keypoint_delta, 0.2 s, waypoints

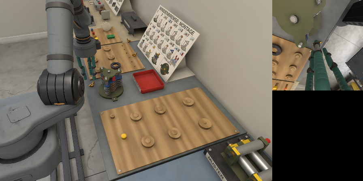R -227 626 783, 0 100 0, 0 0 -100, 37. Base. Camera 1549, 1 68 73, 100 -1 0

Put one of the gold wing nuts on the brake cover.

R500503499500500502500500502
